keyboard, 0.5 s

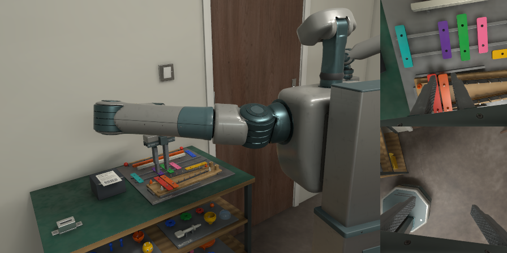R 689 390 1338, 0 100 0, 97 0 26, 128. L -156 551 1179, 0 100 0, 84 0 54, 34. Base. Camera 1421, -2 30 95, 100 6 0

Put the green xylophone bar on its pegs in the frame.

R> w1 L> d7 f12 w85
